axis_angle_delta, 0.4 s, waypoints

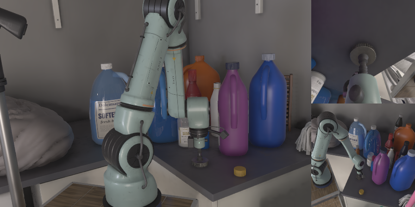R 569 -191 15, 0 0 -100, -98 -22 0, 0. Camera -470 -450 496, 90 36 -23, 36 -93 -7

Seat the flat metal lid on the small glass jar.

position: 0.0 0.0 0.4; rotation: -0.74 -0.05 0.67 0.7
